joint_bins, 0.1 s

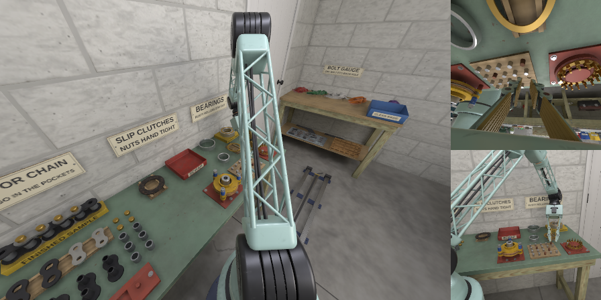R joints 47 47 93 -17 77 -16, 398 -543 73, -60 22 -77, -36 -93 1, 25. Torso joints 27. Base. Camera 36 144 670, 51 -60 -61, -76 -65 0

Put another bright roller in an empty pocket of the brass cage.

128 128 128 128 128 128 36 128 128 128 128
